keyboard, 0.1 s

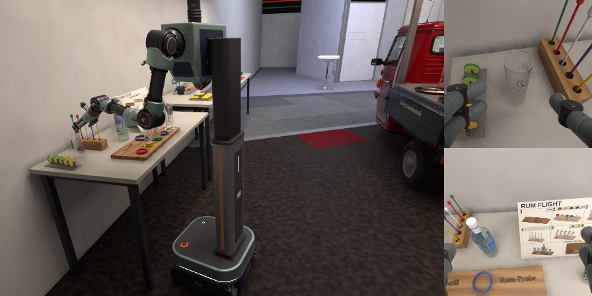R -483 134 1838, -75 64 17, 23 1 97, 126, tips 0 -76 145, 12 74 147, -12 74 147. L -769 431 1395, -68 64 36, 46 0 89, 66, tips 0 42 146, 12 -41 146, -12 -41 146. Base. Camera 1430, -1 38 93, 100 2 0

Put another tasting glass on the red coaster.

L> a2 f2 w1
